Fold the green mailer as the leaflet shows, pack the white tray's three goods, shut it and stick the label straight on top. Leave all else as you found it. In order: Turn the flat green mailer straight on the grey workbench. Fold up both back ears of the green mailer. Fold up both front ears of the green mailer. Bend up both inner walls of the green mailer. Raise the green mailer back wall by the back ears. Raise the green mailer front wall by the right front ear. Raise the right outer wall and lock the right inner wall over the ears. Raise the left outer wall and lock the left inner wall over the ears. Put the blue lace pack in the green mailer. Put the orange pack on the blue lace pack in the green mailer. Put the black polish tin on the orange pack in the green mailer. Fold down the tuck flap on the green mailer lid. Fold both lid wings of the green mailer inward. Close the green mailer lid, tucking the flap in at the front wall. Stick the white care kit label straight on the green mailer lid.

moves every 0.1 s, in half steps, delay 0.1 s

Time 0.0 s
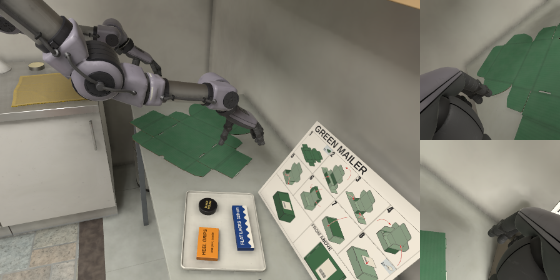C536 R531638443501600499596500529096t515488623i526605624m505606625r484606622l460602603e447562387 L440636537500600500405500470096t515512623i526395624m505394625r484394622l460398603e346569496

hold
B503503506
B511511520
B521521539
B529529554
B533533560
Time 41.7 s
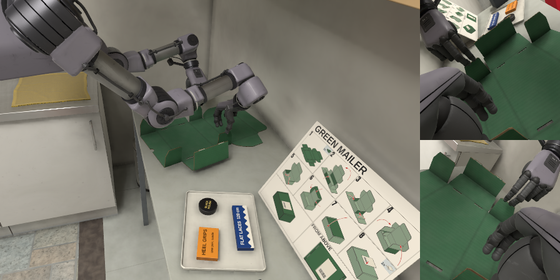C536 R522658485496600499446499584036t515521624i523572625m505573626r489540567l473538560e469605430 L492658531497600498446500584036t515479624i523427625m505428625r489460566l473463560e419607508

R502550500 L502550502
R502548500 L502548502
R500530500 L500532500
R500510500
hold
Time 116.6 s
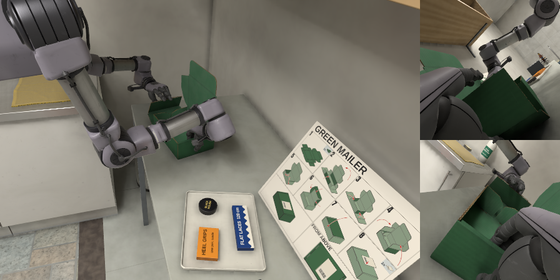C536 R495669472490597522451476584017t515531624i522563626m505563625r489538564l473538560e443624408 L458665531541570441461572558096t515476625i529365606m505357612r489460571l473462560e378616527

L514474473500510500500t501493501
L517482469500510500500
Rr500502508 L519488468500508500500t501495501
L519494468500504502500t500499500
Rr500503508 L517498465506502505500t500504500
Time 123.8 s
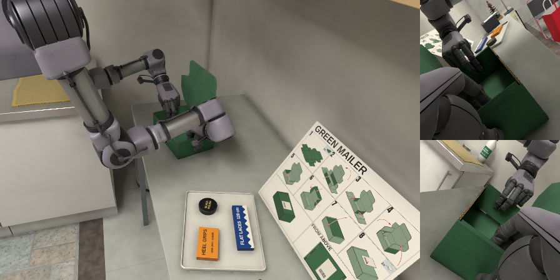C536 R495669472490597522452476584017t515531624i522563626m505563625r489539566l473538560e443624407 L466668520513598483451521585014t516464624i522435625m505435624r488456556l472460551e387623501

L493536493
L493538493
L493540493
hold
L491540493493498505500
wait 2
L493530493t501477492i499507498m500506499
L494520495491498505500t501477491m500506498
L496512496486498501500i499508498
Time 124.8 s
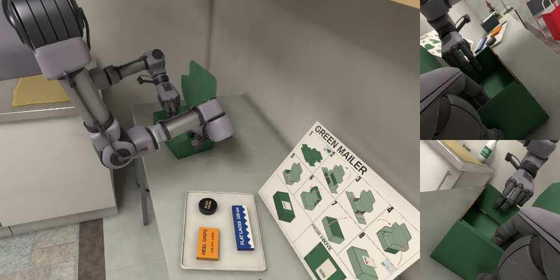C536 R495669472490597522451476584017t515531624i522563626m505563625r489539565l473538560e443624408 L466668520513598483452521585014t516464624i522435625m505435624r488456556l472460551e387624502

L496506498482498496500
L496504500479500492500
L496506500479500492500
L496512498484498495500
Rr500503507 L496518496
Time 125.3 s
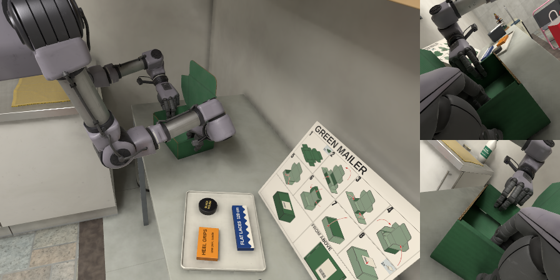C536 R495669472490597522452476584017t515531624i522563626m505563625r489539566l473538560e443624408 L466668520518594471453534582014t515464624i522435625m505435624r488456557l472460551e385623507

L494524495
L495530493
L493534493
L493536493
Rr500502508 L493538491497498506500
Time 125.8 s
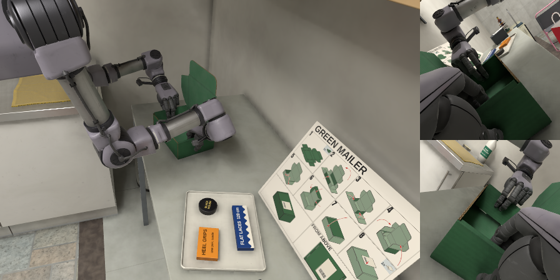C536 R495669472490597522452476584017t515531624i522563626m505563625r489540565l473538560e443624407 L466668520520594472454535582014t516464624i522435625m505435624r488455557l472460551e384623507

L493538491499498508500
L493538489499498510500
L493538489499498510500
L495538488499498510500
L495538488499498512500
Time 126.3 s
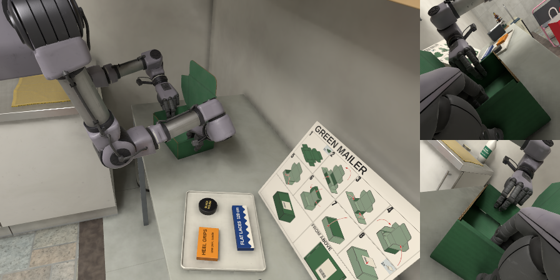C536 R495669472490597522452476584017t515531624i522563626m505563625r489540565l473538560e443624407 L466668520519595476453530583013t516463624i522435625m505435624r488456556l472460551e385623505

L495538488499498512500
Rr500502509 L495538488499498510500
L493538489499498510500
L493538489
hold
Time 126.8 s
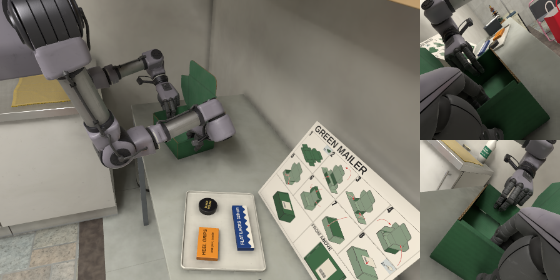C536 R495669473490597522452475584017t515531624i522563626m505563625r489540565l473538560e443624407 L466668520516597481452524584012t516463624i522436625m505436623r488456555l472460551e386624502

L493538489495498508500
hold
hold
Lt502473489i499508497m500507498r500501501
L495536489t504462480i499515494m500513494
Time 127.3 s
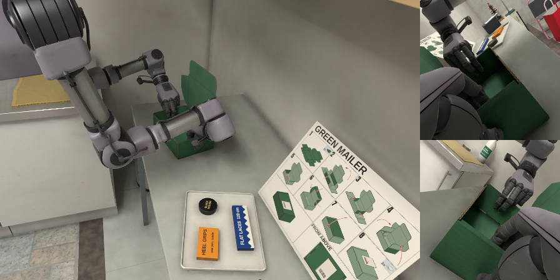C536 R495669473490597522452476584017t515531624i522563626m505563625r489539565l473538560e443624407 L466668520515597482452523585012t516463624i522436625m505436623r488456555l472460551e386624502

Lt504461479
L495536489495498508500
Lt505461479i499514495
hold
L495536488493498507500
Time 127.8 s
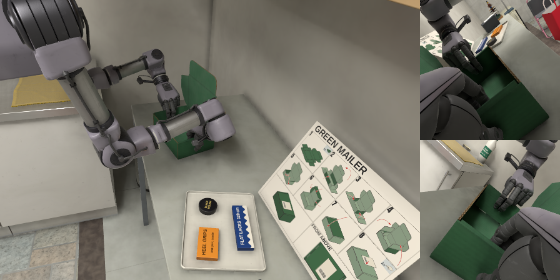C536 R495669473490597522452476584017t515531624i522563626m505563625r489539565l473538560e443624407 L466668520515598484452522585010t516463624i522438624m505438623r488456555l472460551e387624501

L495536488495498508500
L495536488495498508500
hold
L495536489493498507500
hold
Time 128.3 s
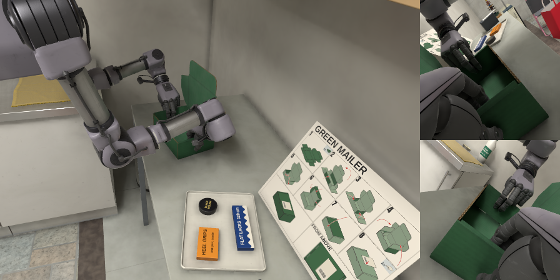C536 R495669473490597522452476584017t515531624i522563626m505563625r489539565l473538560e443624407 L466668520514598485451520585009t516463624i522438624m505439623r488457555l472460551e387624500

hold
L495528489491498505500t504464481i499512496m500510496r500500501
L497520492489498505500t503468485i499509497m500507497
L497514494486500503500t502471487i499507497m500506497
L497512494486500501500t502474489i500506498m500505498
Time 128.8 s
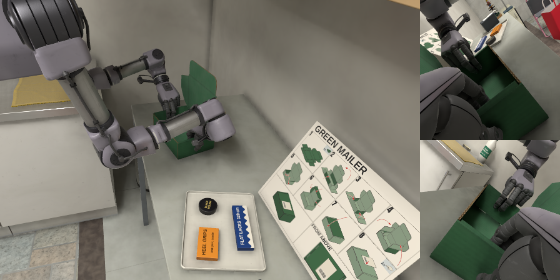C536 R495669472490597522452476584017t515531624i522563626m505563625r489540566l473538560e443624408 L466668520513598483451522585010t516463624i522438624m505438623r488456555l472460551e387624502

L497514494488498499500t502475490i500506498m500504498
L497518494492498501500t502477491i500505499
L497520494t502477491m500503498
L497524492t502478492
L497526492i500504498m500503499
L495528491t502479492
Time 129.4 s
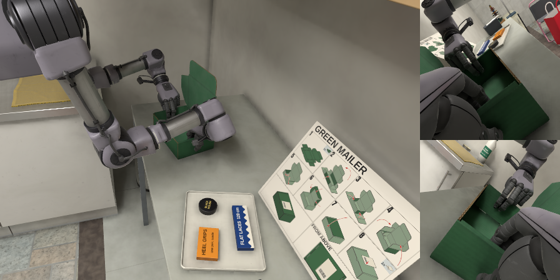C536 R495669472490597522452476584017t515531624i522563626m505563625r489539566l473538560e443624408 L466668520515597480452525584011t516464625i522437624m505437623r488456556l472460551e387623503

hold
L495530491i500504499
L495532489
L495534489495498506500
L495536489
L493538489495498508500
hold
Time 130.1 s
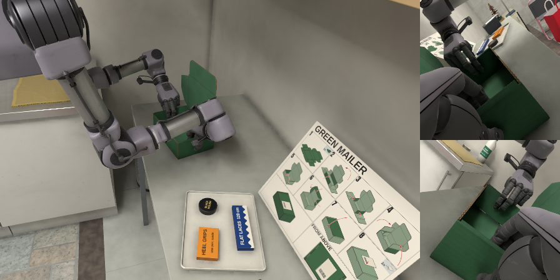C536 R495669472490597522452476584017t515531624i522563626m505563625r489539566l473538560e443624407 L466668520515597482452523584011t516463624i522437624m505437623r488456556l472460551e386624502

L493540489
Rr500502508 Lt501480493
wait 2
L493528491489498505500t501481493i500503499m500502499
L495516493484500503500t501482493m500501499
L497508494476500496500t501482494
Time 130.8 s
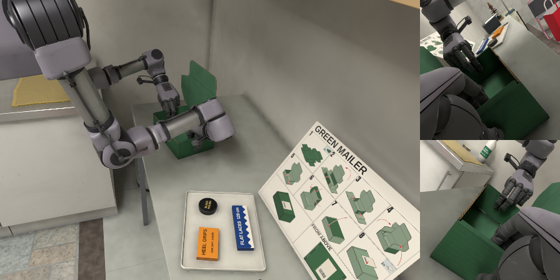C536 R495669472490597522452476584017t515531624i522563626m505563625r489540566l473538560e443624407 L466668520516597481452524584011t516463624i522437624m505437623r488456556l472460551e386624503

L496502496469498489500t501483494i500502499
L496500496469498487500
Rr500502507 L499502494473500488500m500502500
L501508492483500492500
L503512490t503482494
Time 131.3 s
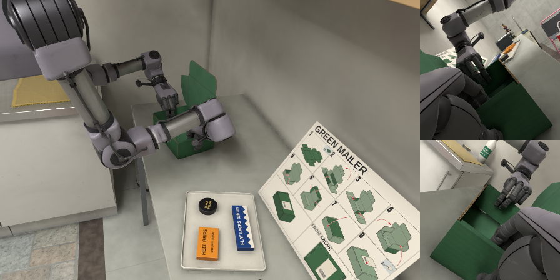C536 R495669473490597522452476584017t515531624i522563626m505563625r489539565l473538560e443624408 L465667520523590462455544577014t514465625i522436624m505436624r488456556l472460551e383622511

L503518486i500503500
L501522484t502482494
L502526482
Rr500503508 L502530478
L502534478t501485495i500501499m500501499r500501499
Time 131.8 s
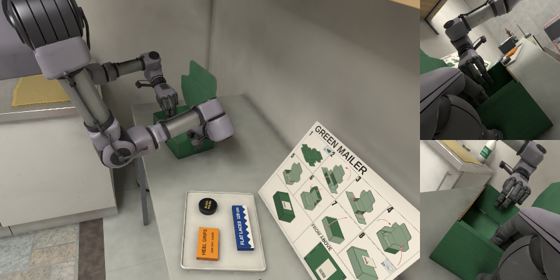C536 R495669473490597522452475584017t515531624i522563626m505563625r489539565l473538560e443624408 L466668520525589462456545577013t515465625i522437625m505436624r488456557l472460551e383622511

L502536476t501490497i500499500m500498500r500502500
L502536474r500502501l500501502
Rr500503509 L503538472r500502502
L505536472r500502502l500501502
L505534472l500501502
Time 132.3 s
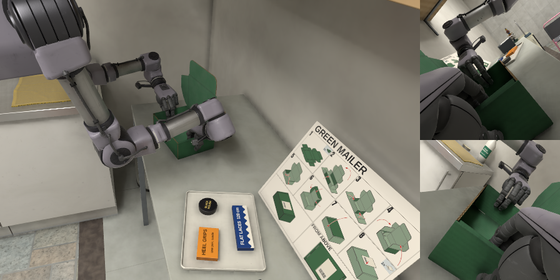C536 R495669473490597522452475584017t515531624i522563626m505563625r489540564l473538560e443624408 L466669520526589463456545578016t515466625i522435625m505435624r488457559l472461553e383622510

Rr500503510 L505530472r500501501
L505530472495500508500
hold
hold
hold
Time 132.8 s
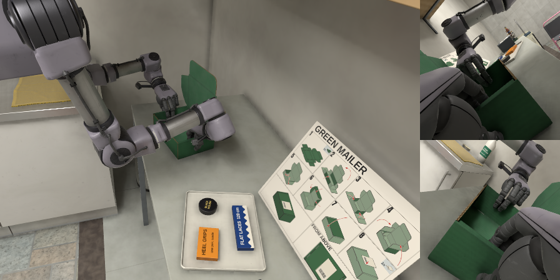C536 R495669473490597522452475584017t515531624i522563626m505563625r489539565l473538560e443624408 L466669520526589463456545578017t515467625i522435625m505435624r488459559l473461555e383623510

hold
Rr500503510
Rr500503511
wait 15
Rr500503511
hold
hold
hold
hold
hold
hold
hold
Rr500503510
hold
hold
hold
hold
hold
Rr500504510
hold
hold
hold
hold
hold
hold
hold
hold
Rr500504509
hold
hold
Rr500503510
hold
hold
hold
hold
hold
hold
hold
Rr500502510
hold
hold
hold
hold
hold
L502524478497500508500
L502518482501500510500r500500502
L501510488505500512500l500500501
L501504492507500513500r500500502
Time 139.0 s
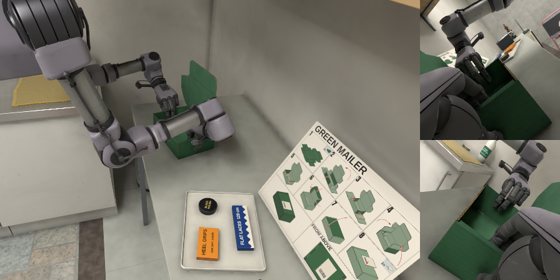C536 R495669473490597522452476584017t515531624i522563626m505563625r489540566l473538560e443624408 L466669520523591467454540579016t514466625i522435625m505435624r488459559l473461555e383623509

L501498492511502513500
L501496492515502513500r500500502
L501498492517500514500
L499498494515500511500t501488497m500501500
Rr500501507 L499500494509502507500t502486497i500502500r500500499l500500499
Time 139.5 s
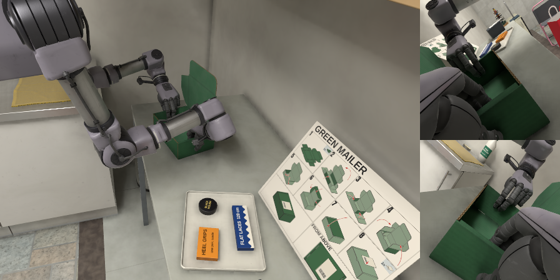C536 R495669473490597522452476584017t515531624i522563626m505563625r489540567l473538560e443624408 L466668520513597479450524583016t514465625i522435625m505434624r489459561l473461556e387623503

L498502496t502485496m500502500
Rr500501506 L498504496t502485495i500503499m500502499
L498506496t502484495i500503499m500503499r500500499l500500499
Rr500501506 L498508496t502483494i500503499
Rr500500505 L499512494t503482493i500503499r500500498l500499499
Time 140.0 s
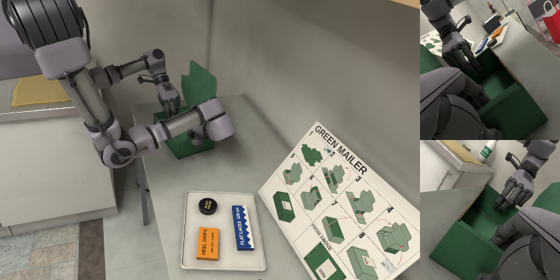C536 R495669473490597522452476584017t515531624i522563626m505563625r489540567l473538560e443624408 L466668520512598482451522584012t514464625i522437624m505437623r488458560l473461554e388623502

L497514494t503481493i500503499r500500498l500499499
L497516494t503480492m500502499r500500498l500499499
L497518494t503479492i500503499m500502499l500500499
Rr500501505 L495520491t503478492m500503499l500500499
L495522491t503478491i500503499r500500499l500500498
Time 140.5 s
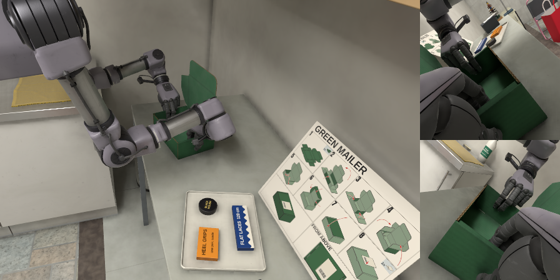C536 R495669473490597522451476584017t515531624i522563626m505563625r489539566l473538560e443624408 L466668520513598483452521585009t515463624i522439623m505439623r488456558l472461553e387623502

L495526491
L495528491t503478491l500499499
L493530489r500501499
L493532489495498506500
L493534489497498508500
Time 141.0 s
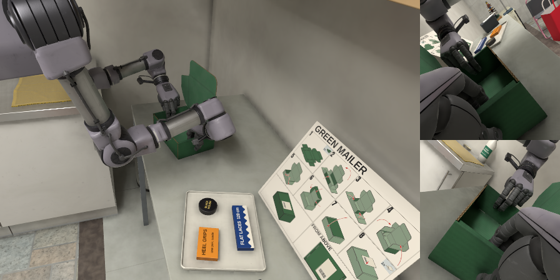C536 R495669473490597522451476584017t515531624i522563626m505563625r489539565l473538560e443624408 L466669520514598484452521585008t515462624i522439623m505439623r488455558l472460551e387624501

L493536487497496508500
Rr500501507 L491538487497496508500
hold
hold
hold
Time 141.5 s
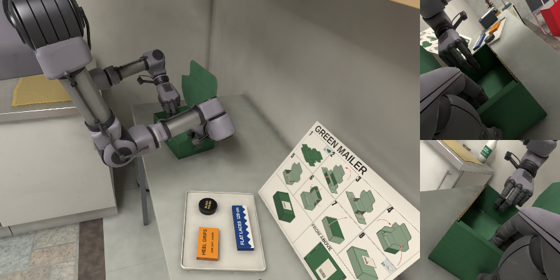C536 R496669473490597522451476584017t515531624i522563626m505563625r489539565l473538560e443624408 L466669520513598487451518585008t515462624i522439623m505439623r488455557l472460551e387624500

L491538487495498510500t502479492
L493538489t502481493i500501500m500501500
L493540487495498510500t501482494m500499500r500501499
L491540487495498510500t501483494
L491542487495498510500
Lt501483494i500499500r500501499
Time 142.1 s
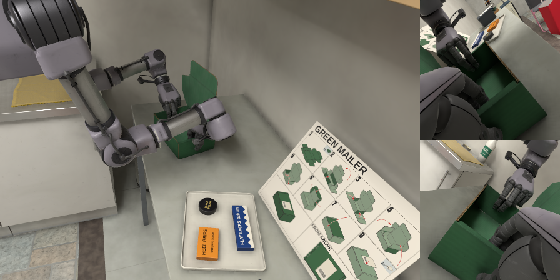C536 R496669473490597522451476584017t515531624i522563626m505563625r489539565l473538560e444624408 L467669520512599489451515586009t515463624i522440623m505439623r488456556l472460551e389624498

Rr500501508 Lt501484494
hold
hold
Lr500501500
hold
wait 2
